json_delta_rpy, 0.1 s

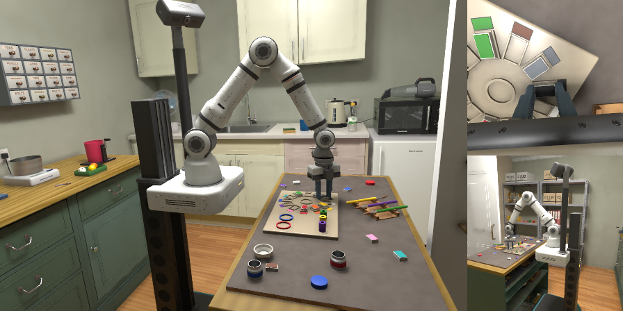R 513 93 42, 0 0 -100, 85 52 0, 30. Base. Camera 586 -1019 486, -35 91 -24, 94 34 -7

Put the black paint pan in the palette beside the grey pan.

{"arm": {"position": {"x": -0.2, "y": -0.3, "z": -0.1}, "rotation": {"roll": -0.2, "pitch": 0.2, "yaw": 0.0}, "grip": 0.25}}
